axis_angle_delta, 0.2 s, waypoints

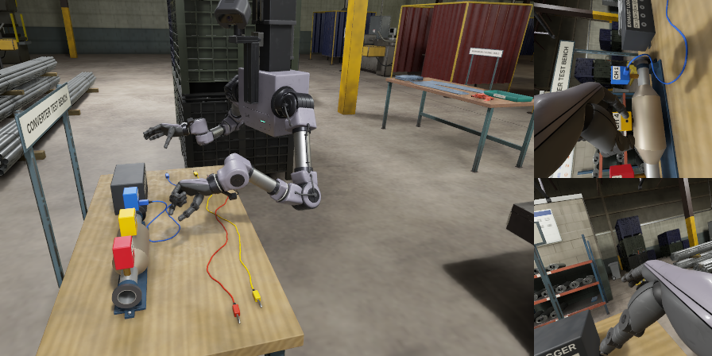R 412 -346 198, 83 31 -47, 50 -78 37, 96, tips 15 -12 123, 26 105 124, 5 106 125, -16 106 122, -40 102 103. L 580 313 162, 76 16 -63, -35 92 -18, 17, tips 15 -24 124, 22 -69 126, 5 -43 75, -11 -40 66, -27 -37 59. Base. Camera 921 1277 708, -53 -75 -39, -82 57 2

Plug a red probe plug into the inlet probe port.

right position: 0.0 0.0 0.0; rotation: -0.19 -0.34 -0.92 0.1
left position: -0.6 4.9 -1.0; rotation: 0.08 -0.01 1.00 9.0; gripper: 1.8; thumb: 0.0 0.1 0.0; index: 0.0 0.0 0.0; middle: 0.0 0.0 -0.1; ring: 0.0 0.1 0.0; little: 0.0 0.0 0.0
base: 0.0 0.0 0.0
